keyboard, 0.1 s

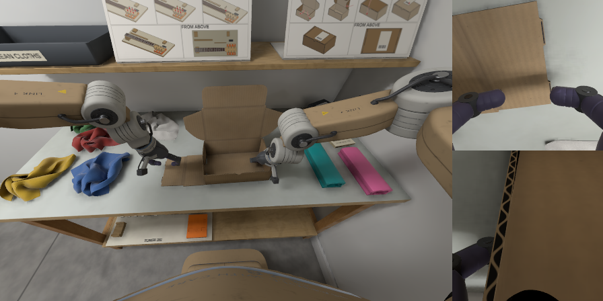R 149 498 374, -2 86 51, -100 0 -5, 5, tips 0 -14 131, 0 8 129. L -225 471 337, 7 97 22, -100 5 8, 40, tips 0 28 130, 0 -28 130. Base. Head -3 49. Camera 1309, 0 76 66, 100 0 0

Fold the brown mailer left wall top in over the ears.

R> x5 thumb 0 -1 1 index 0 1 1 L> a2 f3 w1 k1 q2
